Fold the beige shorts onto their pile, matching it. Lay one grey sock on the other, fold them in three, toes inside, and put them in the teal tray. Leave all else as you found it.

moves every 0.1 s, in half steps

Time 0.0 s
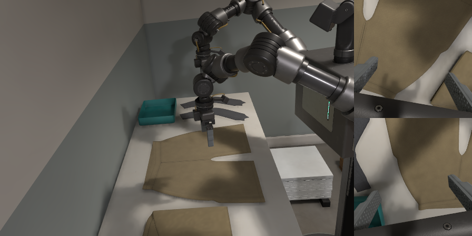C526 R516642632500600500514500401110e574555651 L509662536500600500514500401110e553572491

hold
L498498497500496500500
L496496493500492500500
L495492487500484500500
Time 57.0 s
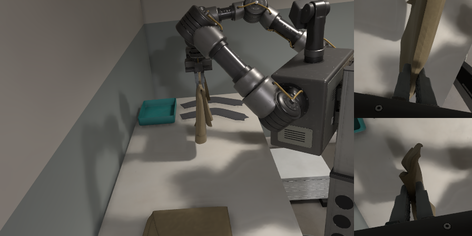C526 R510632641500600500600500495010e574562629 L508632592500600500600500495010e506553528

hold
hold
hold
hold
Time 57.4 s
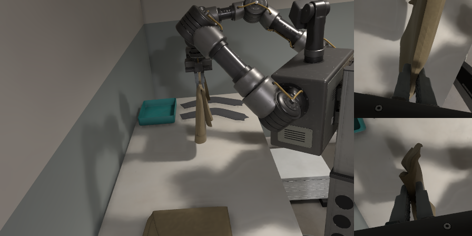C526 R510632641500600500600500495010e574562629 L508632592500600500600500495010e506553528

hold
hold
hold
hold
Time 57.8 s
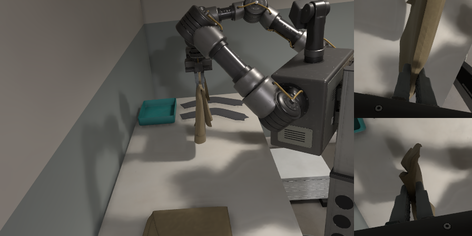C526 R510632641500600500600500495010e574562629 L508632592500600500600500495010e506553528

hold
hold
hold
hold
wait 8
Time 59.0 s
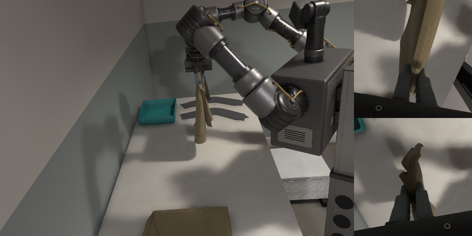C526 R510632641500600500600500495010e574562629 L508632592500600500600500495010e506553528

hold
hold
hold
hold
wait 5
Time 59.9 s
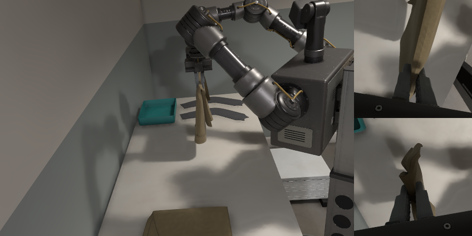C526 R510632641500600500600500495010e574562629 L508632592500600500600500495010e506553528

hold
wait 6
B504500500
B517500500
B532500500
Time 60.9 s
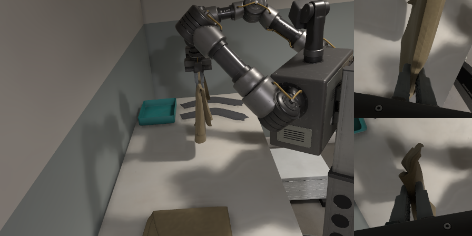C526 R509631642500600500600500495010e571562631 L507631592499600500600501495010e504553530

B540500500
B538500500
B528500500
B512500501
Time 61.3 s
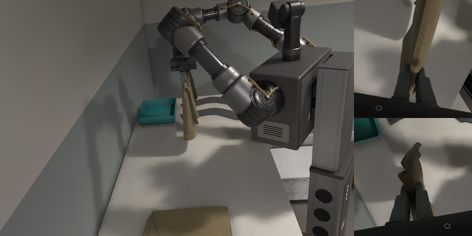C526 R493633654501600499600499495010e559562640 L491633604501600499600499495010e492553539

B502500506
B499500514
B499500524
R503500494 B499500533
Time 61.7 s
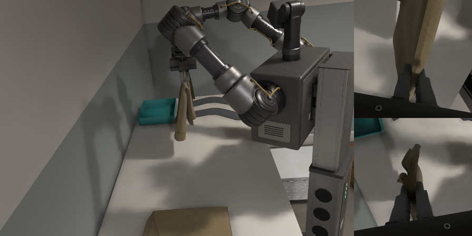C526 R492630648500600500600500499010e556561640 L492631598499600500600501499010e492552534

L484508504 B500500541
R480516509 B501500548
B501500556
R506492494 L506494494 B500500564
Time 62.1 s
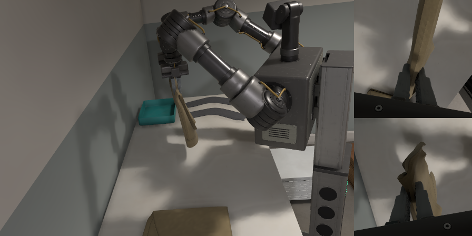C526 R475633632501600499599499513010e541562631 L482633583501600499599499514010e493553520

R510488490 B500500568
L505494493 B500500574
B500500577
R495504503 L497502502499498498500 B500500579
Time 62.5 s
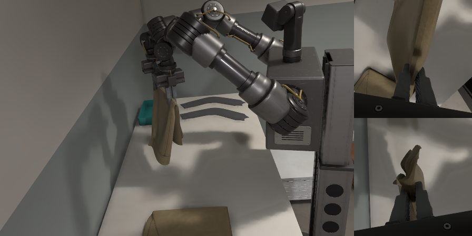C526 R459632601500600500594500535010e522562616 L477632555500600500594500535010e501553496

B500500580
B500500581
R505494497501498502500 B500500580
L502498499 B500500578
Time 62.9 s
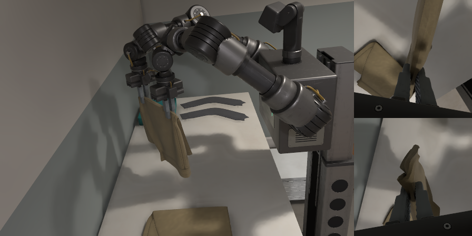C526 R449632565500600500582500557010e507562594 L477632524501600500582500557009e514553473

R499500503500500500500 B500500576
B500500572
B500500568
B500500562
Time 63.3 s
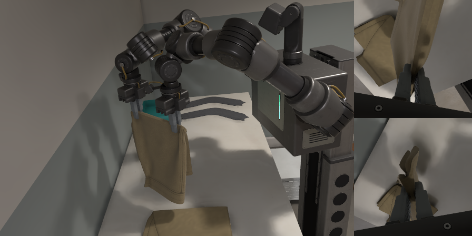C526 R446632535500600501570499572010e497562572 L482632501501600500569500572008e531553456

B500500556
R502498503 L501498502 B500500547
B500500539
B500500530
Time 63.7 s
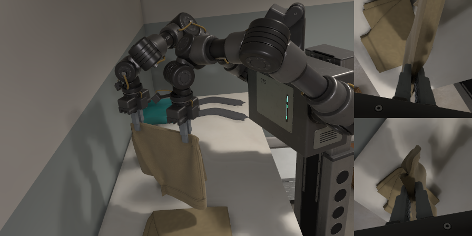C526 R450632511500600501557499582010e494562557 L491632482501600500557500582008e544553447

L499498503 B500500521
R499498503 L499498503 B500500512
R499500505
hold
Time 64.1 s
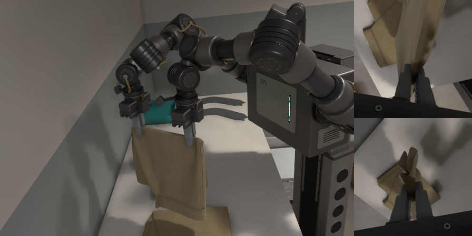C526 R452632502500600501552499585010e493562552 L494632476501600500552500585008e548553445

hold
R500498500
hold
hold
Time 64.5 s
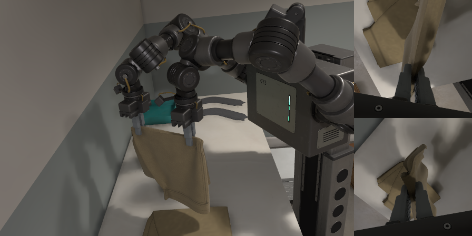C526 R451632503500600500553500585010e493562553 L494632477501600500552500585008e548553445

hold
hold
hold
hold
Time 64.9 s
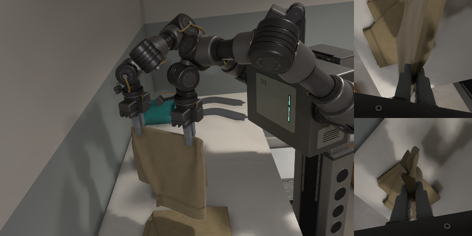C526 R451632503500600500553500585010e493562553 L494632477501600500552500585008e548553445

hold
hold
hold
hold
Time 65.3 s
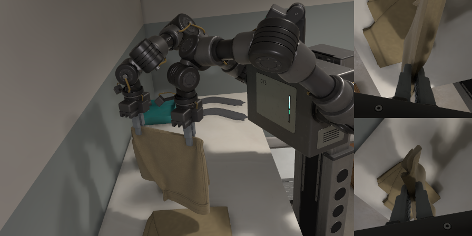C526 R451632503500600500553500585010e493562553 L494632477501600500553500585008e548553445

hold
hold
hold
hold
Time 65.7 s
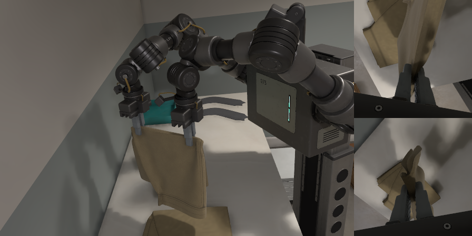C526 R451632503500600500553500585010e493562553 L494632477501600500552500585008e548553445

hold
hold
hold
hold
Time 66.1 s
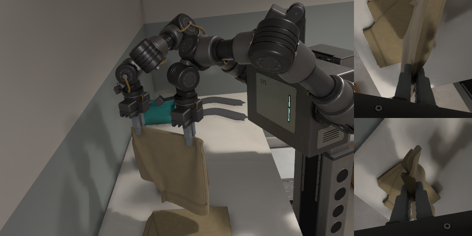C526 R451632503500600500553500585010e493562553 L494632477501600500552500585008e548553445

hold
hold
hold
hold
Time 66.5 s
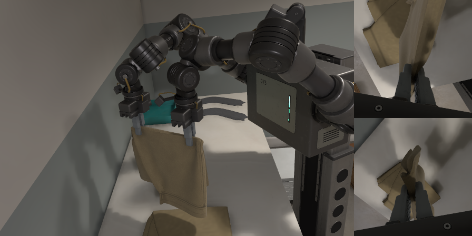C526 R451632503500600500553500585010e493562553 L494632477501600500552500585008e548553445

hold
hold
hold
hold
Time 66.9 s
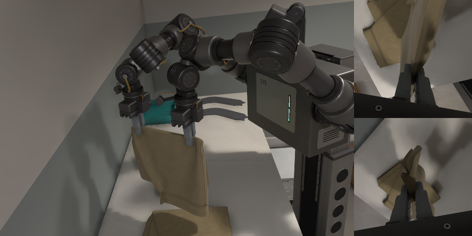C526 R451632503500600500553500585010e493562553 L494632477501600500552500585008e548553445

hold
hold
hold
hold
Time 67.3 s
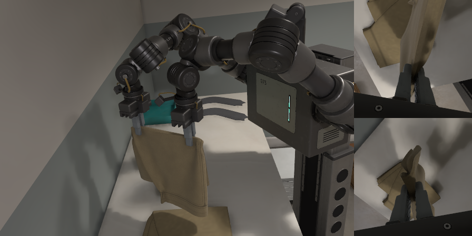C526 R451632503500600500553500585010e493562553 L494632477501600500553500585008e548553445

hold
hold
hold
hold
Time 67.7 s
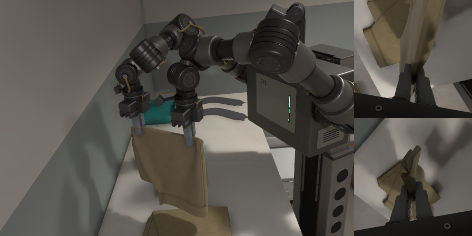C526 R451632503500600500553500585010e493562553 L494632477501600500552500585008e548553445

hold
hold
hold
hold
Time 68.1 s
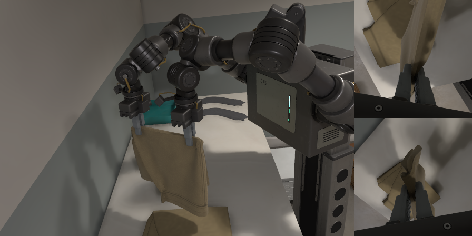C526 R451632503500600500553500585010e493562553 L494632477501600500553500585008e548553445

hold
hold
hold
hold
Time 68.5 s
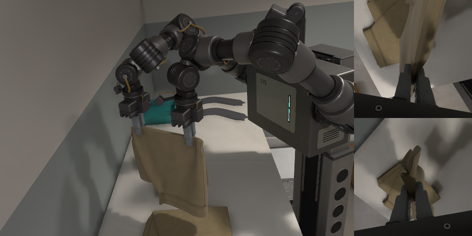C526 R451632503500600500553500585010e493562553 L494632477501600500552500585008e548553445

hold
hold
hold
hold
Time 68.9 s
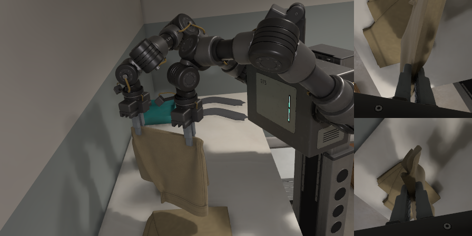C526 R451632503500600500553500585010e493562553 L494632477501600500552500585008e548553445

hold
hold
hold
hold
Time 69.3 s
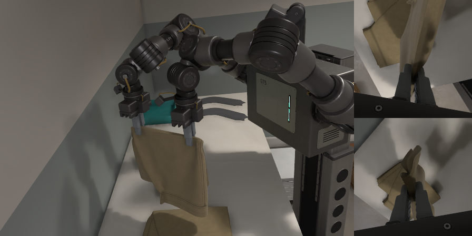C526 R451632503500600500553500585010e493562553 L494632477501600500552500585008e548553445

hold
hold
hold
hold
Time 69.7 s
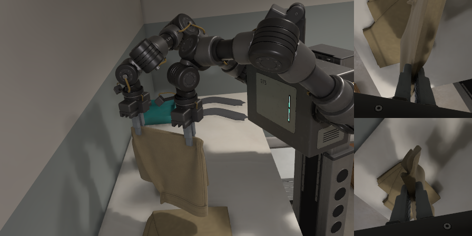C526 R451632503500600500553500585010e493562553 L494632477501600500552500585008e548553445

hold
hold
hold
hold
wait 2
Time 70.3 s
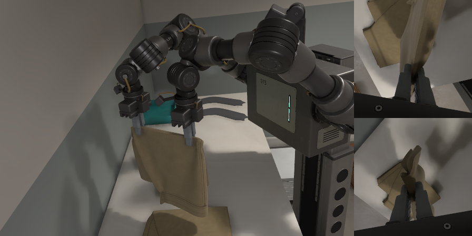C526 R451632503500600500553500585010e493562553 L494632477501600500552500585008e548553445

hold
hold
R502498487498498501500 L502498492498498501500
R504498470495498503500 L505498481494496501500
R504500451490496503500 L509498467490494503500
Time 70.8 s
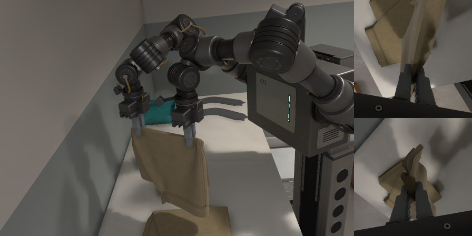C526 R451632500499600499552501585010e493562551 L494632475500600498551502586008e549553444

R505500437489494504500 L513500458489494504500
R506498425487492505500 L513500451487492505500
R507498420485490506500 L515498445485492506500e523482492
R506500418483490507500 L515498445485492506500e528476500
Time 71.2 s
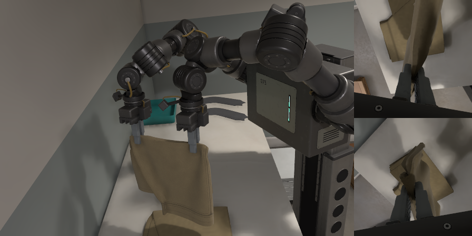C526 R452632487497600491547509588009e496566544 L496632466497599490547510588008e553550441

R506500423482492505500 L512498449485490506500e523480500
R506500425482492505500 L511498450482490505500
R503498429483492507500 L512500452482490505500
R503500429483490507500 L510500453483490507500
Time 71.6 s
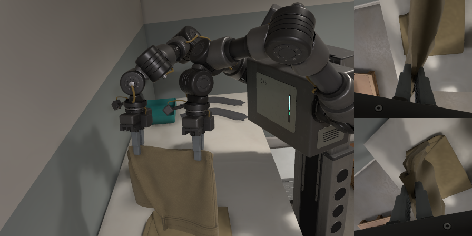C526 R453632471493598479541522589009e498571537 L498632455494597478541523589008e557547441

R504498431482490505500 L510498453485492506500
R506500434482492505500 L512498456484492504500
R504500438483492507500 L510500457482490505500
R504500442485492506500 L508502461483490507500
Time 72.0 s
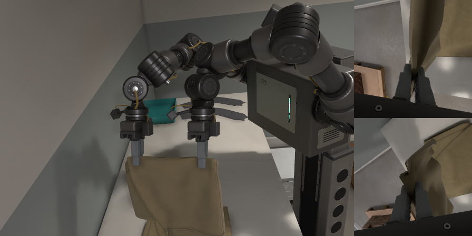C526 R454632456491594467534534588009e499575532 L501632444491594467533534588007e558547440

R502500443484492504500 L508500461483492507500
R504500442482490505500 L508500461482492505500
R504500447483490507500 L509500463484490504500
R504502451483492507500 L508502466485490506500e499498510
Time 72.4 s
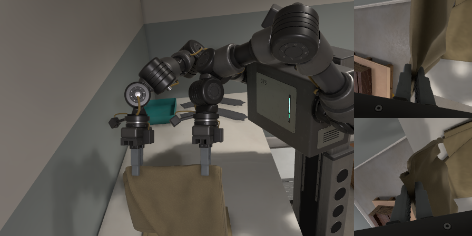C526 R455633442489589455525546585009e500580528 L502633435490588454525547585007e558547440

R503500452482492505500 L507502468483492507500e500492521
R502500455482492505500 L506500471482492505500e498488529
R501500458483492507500 L506500471483490507500e495492524
R501502462483492507500 L506502471483490507500e490500515
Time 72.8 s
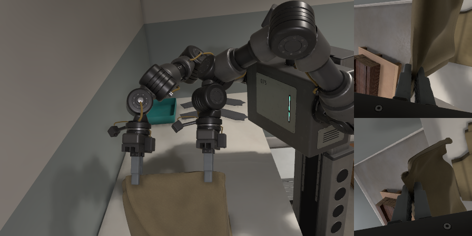C526 R455633432488582444517557580007e500585526 L503633428489581443517558580007e558545444

R501504462484490504500 L506504471484490504500e488504511
R501504465484490504500 L505504472484490504500
R502504467483492507500 L504504475483492507500
R501502469483492507500 L506502478483492507500
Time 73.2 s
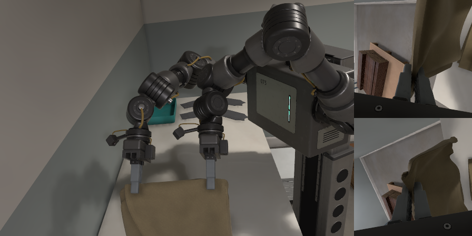C526 R455634424489575434509567574007e498589526 L504634421490574434509567574007e555547446

R501504474482490505500 L507504480482492505500
R500508477486492504500 L503510482487492505500
R500516479490496503500 L502518483490494503500
R501528481495498503500 L501528486
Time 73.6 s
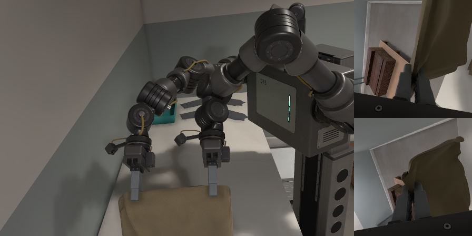C526 R455637419491568427503574568007e496593526 L505637417491567426502574567007e550550448

R501538486 L503536489
R499534491 L502532492
R498522497498500501500 L501522497
R500510500 L500510500
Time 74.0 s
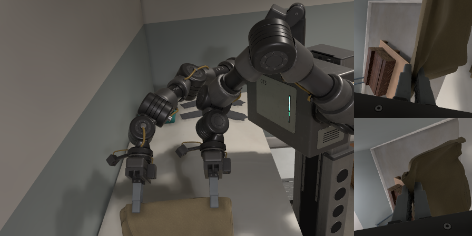C526 R455644417491567426502574567007e496598524 L505644415491567426502574567007e547554446

hold
hold
hold
hold
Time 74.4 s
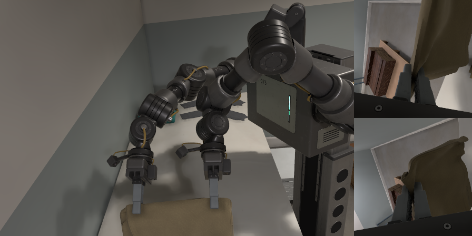C526 R456644417491567426502574567007e496599524 L505644415491567426502574567007e546554446

hold
hold
hold
hold
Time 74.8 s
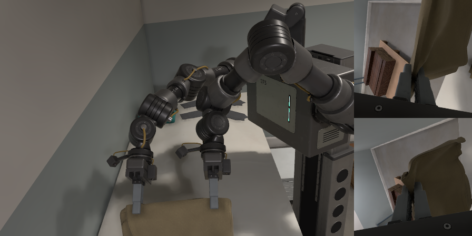C526 R455644417491567426502574567007e496599524 L505644415491567426502574567007e546554446

hold
hold
hold
hold
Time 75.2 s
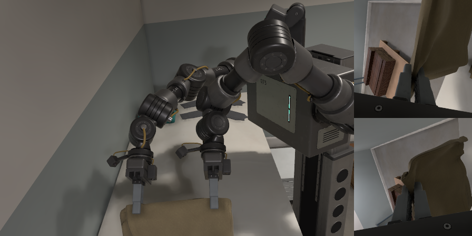C526 R455644417491567426502574567007e496599524 L505644415491567426502574567007e546554446

hold
hold
hold
hold
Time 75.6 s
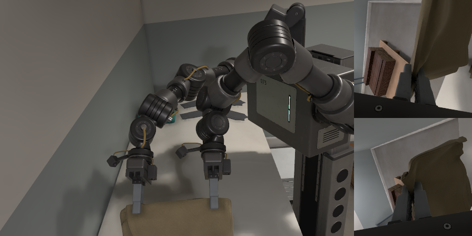C526 R456644417491567426502574567007e496599524 L505644415491567426502574567007e546554446

hold
R499502505 L501502506
R500506512 L503506512
R499512519500498500500 L502512520500498500500
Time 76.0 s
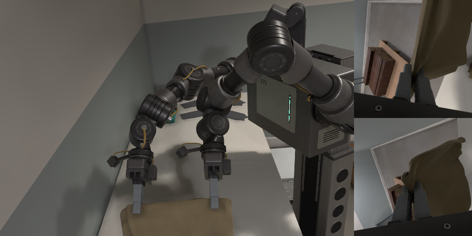C526 R456645418490567426502574567007e494598526 L505645416491567426502574567007e546555447

R499518526501498497500 L501516525502498499500
R499522531501498497500 L499520531502498499500
R498524533502498499500 L501524534501498497500e479512528
R500524532502498499500 L503526533501498497500e479508540
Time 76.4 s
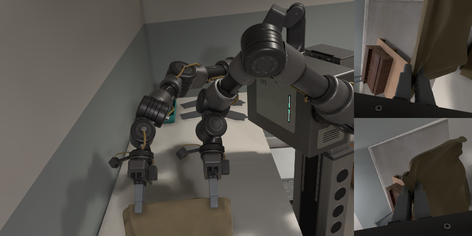C526 R455649423492567427502574567007e488598533 L505649421492568427502573568007e542557451

R501526534501496497500 L503526533502496499500e482504545
R501526534 L501524534e481508539
R500526532502498499500 L501524534499498498500e480516530
R500526532502498499500 L502526531501498497500e481518523
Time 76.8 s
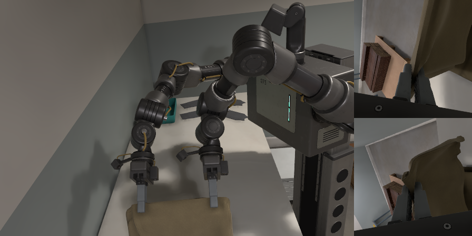C526 R456655431495568427502573568006e482599540 L505655429495568427502573568007e538559459

R500528532501498497500 L504528530
R502528531501498497500 L502526531502498499500
R500528532 L500526532
R500526532502498499500e484504528 L501526534
